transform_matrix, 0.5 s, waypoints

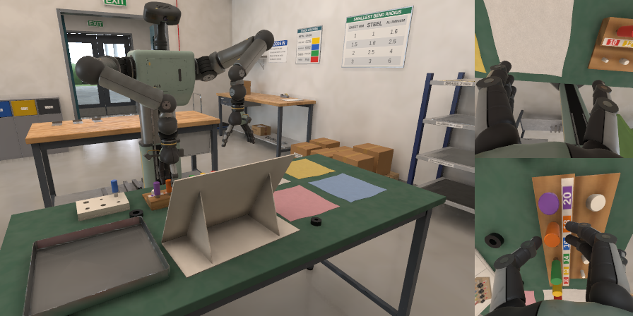R 512 -135 93, 2 -3 -100, -100 -1 -2, 38, tips 0 -29 145, 23 27 147, 0 27 146, -23 102 129. L 427 229 195, 0 0 -100, 0 -100 0, 126, tips 0 76 145, 23 -74 147, 0 -74 147, -23 -74 147. Base. Camera 1600 -456 537, -82 48 -30, 50 86 0
right matrix: 0.011 -1.000 0.021 0.512 -1.000 -0.012 -0.027 -0.135 0.027 -0.021 -0.999 0.093; gripper: 0.038; thumb: 0.000 -0.029 0.145; index: 0.023 0.027 0.147; middle: 0.000 0.027 0.146; ring: -0.023 0.102 0.129
left matrix: 1.000 0.001 -0.003 0.427 0.001 -1.000 -0.001 0.229 -0.003 0.001 -1.000 0.195; gripper: 0.126; thumb: 0.000 0.076 0.145; index: 0.023 -0.074 0.147; middle: 0.000 -0.074 0.147; ring: -0.023 -0.074 0.147
base: 0.000 0.000 0.000

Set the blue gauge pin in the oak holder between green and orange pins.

right matrix: 0.011 -1.000 0.021 0.510 -1.000 -0.011 -0.027 -0.138 0.027 -0.020 -0.999 0.125
left matrix: 1.000 0.001 -0.001 0.427 0.001 -1.000 0.000 0.229 -0.001 0.000 -1.000 0.195
